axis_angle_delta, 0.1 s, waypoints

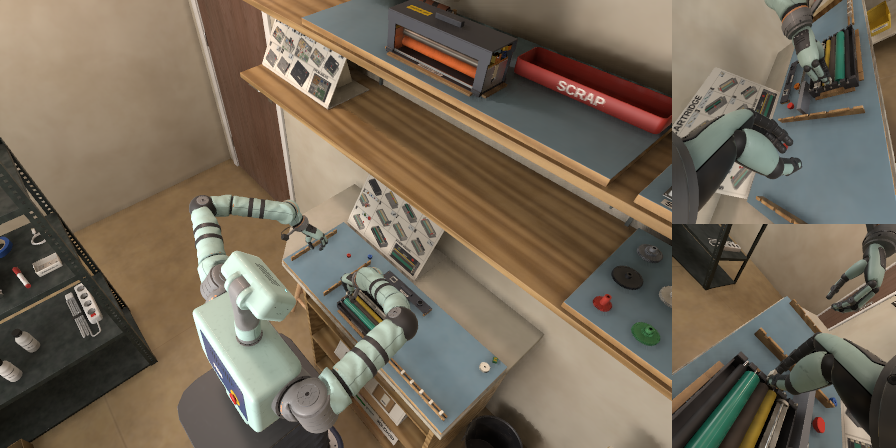R 463 108 76, 0 0 -100, 0 100 0, 0, tips 15 32 105, 14 49 107, 5 38 54. L 466 302 150, 0 -1 -100, -71 71 -1, 18, tips 13 -24 105, 18 -55 105, 3 -54 105. Base. Camera -93 -564 1418, 40 53 -74, 78 -63 -3

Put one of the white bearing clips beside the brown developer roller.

right position: 0.2 -0.1 -0.1; rotation: 0.87 0.19 -0.45 1.6; gripper: 0.0; thumb: 0.1 1.0 -0.3; index: 0.1 -1.1 -0.3; middle: 0.0 0.0 0.0
left position: 0.0 0.0 0.0; rotation: -0.37 -0.57 0.74 0.5; gripper: 1.9; thumb: 0.0 0.1 0.0; middle: 0.0 0.0 -0.1
base: 0.0 -0.1 0.0
